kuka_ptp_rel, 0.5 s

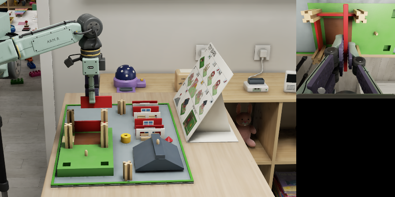R joints 84 107 -69 113 114 -101 22, 602 -168 202, 1 0 -100, 21 -98 0, 5. Torso joints 605. Base. Camera 971 -1671 815, -11 92 -37, 99 13 2

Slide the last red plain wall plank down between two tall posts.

PTP_REL {A1 6.03, A2 -4.51, A3 -2.04, A4 3.85, A5 -4.27, A6 0.97, A7 -3.91}
GRIP(0.0)
